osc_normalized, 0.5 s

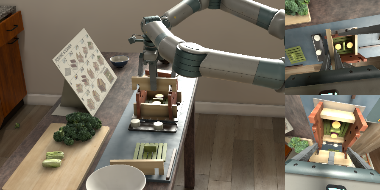R 657 18 146, 0 64 -77, -100 1 0, 125. L 655 67 155, 0 0 -100, 0 -100 0, 13. Base. Camera 303 1793 976, 20 -88 -44, -98 -20 -5

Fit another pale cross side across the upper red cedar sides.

[0.000, 0.000, 0.000, 0.000, 0.000, 0.000, -0.97, 0.005, 0.003, -0.084, 0.000, 0.000, -0.007, 0.99, 0.000, 0.000, 0.000]
